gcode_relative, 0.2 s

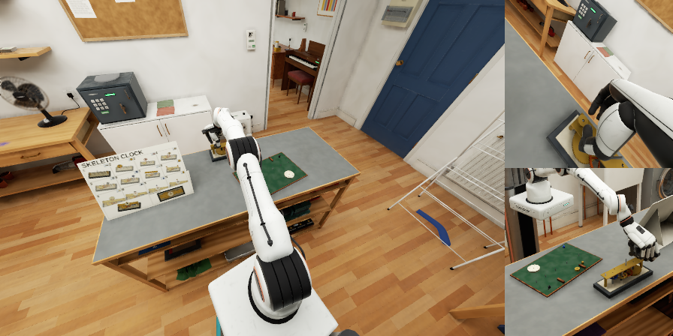R 910 -131 85, -1 0 -100, 99 14 -1, 13, tips 22 42 155, 25 91 157, 9 62 105, -14 57 94, -31 55 84. Camera 13 113 783, 60 -36 -72, -52 -86 0

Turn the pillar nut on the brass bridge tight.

G91 G1 X-3.6 Y15.5 Z0.6 A0.0 B0.0 C0.0 S12.6
